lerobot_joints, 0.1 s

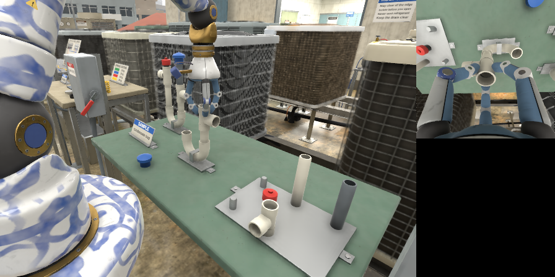R joints -27 28 -25 97 11 60 -48, 522 58 197, -2 -3 -100, 69 73 -4, 27, tips 0 -20 145, 19 10 145, -19 11 146. Torso joints 542. Base. Camera 12 -348 413, 72 55 -43, 61 -79 1
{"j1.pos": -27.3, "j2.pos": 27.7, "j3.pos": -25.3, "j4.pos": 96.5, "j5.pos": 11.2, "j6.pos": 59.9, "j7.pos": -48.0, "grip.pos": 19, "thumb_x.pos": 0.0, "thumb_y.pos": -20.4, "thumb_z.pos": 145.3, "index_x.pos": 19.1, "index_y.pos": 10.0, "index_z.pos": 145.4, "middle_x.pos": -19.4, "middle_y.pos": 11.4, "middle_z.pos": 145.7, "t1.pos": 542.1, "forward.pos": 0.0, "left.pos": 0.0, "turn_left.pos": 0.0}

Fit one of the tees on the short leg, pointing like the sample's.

{"j1.pos": -27.0, "j2.pos": 27.9, "j3.pos": -25.1, "j4.pos": 96.8, "j5.pos": 11.5, "j6.pos": 59.4, "j7.pos": -48.3, "grip.pos": 9, "thumb_x.pos": 0.0, "thumb_y.pos": -1.5, "thumb_z.pos": 135.6, "index_x.pos": -5.0, "index_y.pos": -3.1, "index_z.pos": 130.5, "middle_x.pos": 4.6, "middle_y.pos": -3.0, "middle_z.pos": 130.3, "t1.pos": 541.6, "forward.pos": -0.1, "left.pos": -0.1, "turn_left.pos": 0.0}
